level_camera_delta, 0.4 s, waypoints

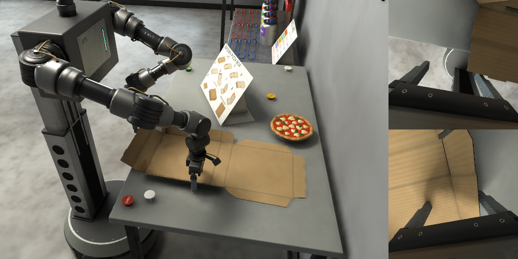R 10 1005 927, 0 100 -4, -23 -4 -97, 108. L -279 989 1297, 2 100 8, -23 8 -97, 110. Base. Camera 1022, 0 62 78, 100 0 0

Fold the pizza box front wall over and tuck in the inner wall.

R499513500495500502502 L504501500500500500500 B500500500
